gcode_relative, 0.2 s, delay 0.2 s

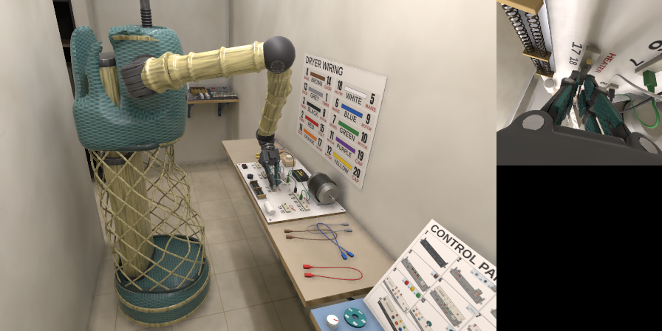R 605 -216 909, 18 -69 -70, 97 25 0, 11. Base. Camera 442 -1426 1589, 3 89 -45, 100 -2 3

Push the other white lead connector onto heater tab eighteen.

G91 G1 X0.2 Y-0.7 Z-5.0 A0.0 B0.0 C0.0 S1.7
